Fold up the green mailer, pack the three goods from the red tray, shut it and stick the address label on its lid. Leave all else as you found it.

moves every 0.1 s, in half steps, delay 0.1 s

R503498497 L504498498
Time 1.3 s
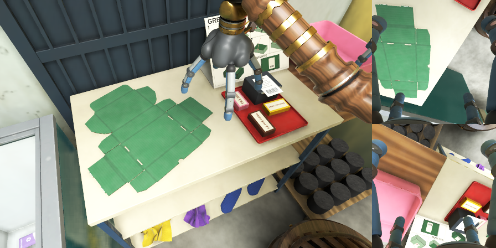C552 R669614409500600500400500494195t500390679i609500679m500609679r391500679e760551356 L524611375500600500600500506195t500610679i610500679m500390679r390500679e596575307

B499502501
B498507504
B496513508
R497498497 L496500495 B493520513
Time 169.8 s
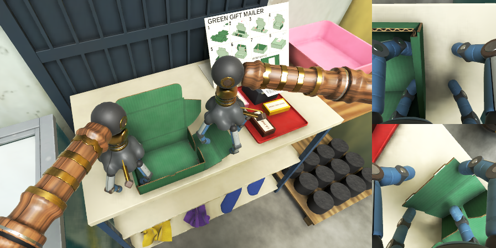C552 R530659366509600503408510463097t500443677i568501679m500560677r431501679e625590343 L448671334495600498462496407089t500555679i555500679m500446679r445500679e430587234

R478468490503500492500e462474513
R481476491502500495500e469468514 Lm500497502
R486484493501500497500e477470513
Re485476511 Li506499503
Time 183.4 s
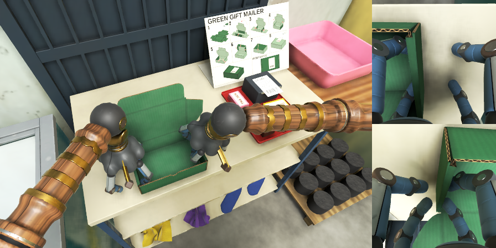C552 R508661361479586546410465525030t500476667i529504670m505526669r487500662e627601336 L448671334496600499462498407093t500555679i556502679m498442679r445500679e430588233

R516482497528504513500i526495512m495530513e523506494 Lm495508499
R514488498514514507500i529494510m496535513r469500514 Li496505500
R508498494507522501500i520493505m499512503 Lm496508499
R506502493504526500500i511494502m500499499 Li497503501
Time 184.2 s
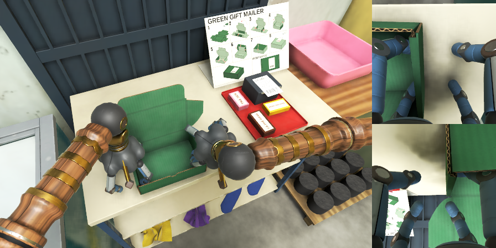C552 R513657360483571569420449532071t500455679i557498682m500546679r456500679e626607332 L448671334496600499462497408091t500555679i554504678m497444679r445500679e430587234

R501512506485500496500i491499498
R501512506482498495500i490498498 Li498498502m500509500
R502510510482496495500i490498498e504488509 Li498497501m501509499
R506512513482492495500i489497498
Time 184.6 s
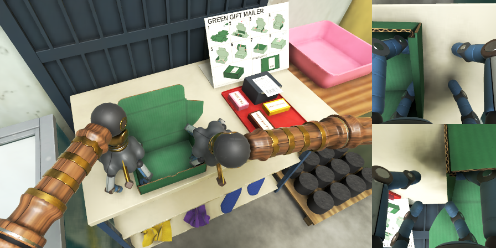C552 R513660360486579560419456539070t500455679i553500680m499545678r456500679e625607332 L448671334495600499462497408092t500555679i555503679m498443679r445500679e430587234

R509518515481490493500i488497497 Li497497501m501511499
R511522515482492491500i486497497m504499502 Li497497501
R512526516484494490500i484496496m505498503 Li497496501m501512499
R509530515484498490500i482494495m506497504 Lm502513498
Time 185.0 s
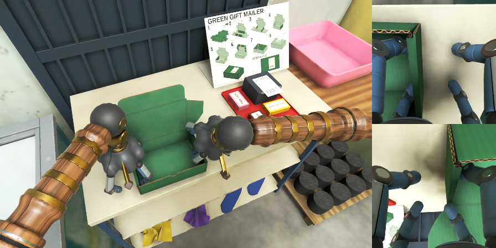C552 R513660361483585550416461538072t500455679i554503681m496547676r456500679e628605333 L448671334495600499462497407093t500555679i556502679m499442679r445500679e430587234

R509532515486500489500i480494494m507497504 Lm502514498
R510532513i478493493m508497505 Li496496501m502515498
R510532513491502486500i477493493m509497505
Ri475492492m510497506 Lm502516498
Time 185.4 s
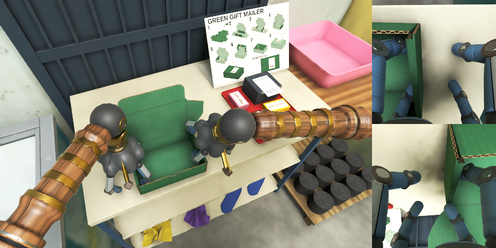C552 R513660361481586546416461537071t500455679i554503681m496546676r456500679e630605333 L448671333495600499462497408093t500555679i556501679m499442679r445500679e430587234

Ri474492491m511497506 Li496495501m503516498
R509530509496506486500i473492490 Lm503517498
R505522497503512488500i471492489m512498505 Lm503517497
R502514490513514490500i470492489m513499505 Li495495501m503517497
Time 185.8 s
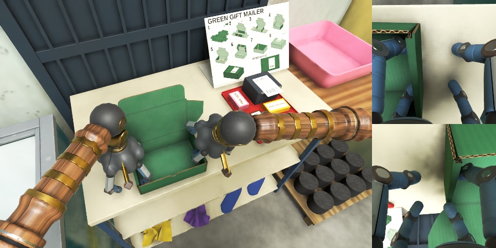C552 R513659361481586548417460538070t500455679i553501681m496545678r456500679e630605333 L448671334496600499462497408092t500555679i556501679m499443679r445500679e430587234

R499506487522512494500i471492489m514499503 Li495494501m502517497
R497498488524504495500i472492489e474496505
R494490492521492497500i473493489m515499500e491482513 Li495492501
R497486499514486498500m503499498
